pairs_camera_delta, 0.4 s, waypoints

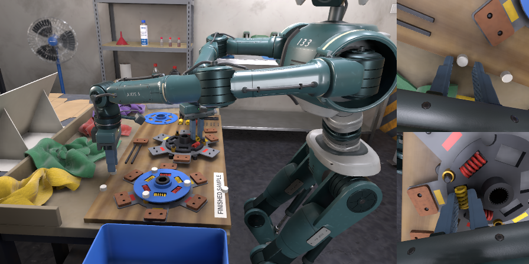R -7 12 957, -2 91 41, -89 17 -43, 15. L -247 93 789, -3 92 40, 12 40 -91, 29. Base. Camera 455, 2 -91 -40

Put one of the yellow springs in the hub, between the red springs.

R: position x=+0 y=+3 z=+1 rotation rx=+0.0 ry=+0.0 rz=+0.0 grip=-15 | base forward=+0 left=+0 turn_left=+0.0
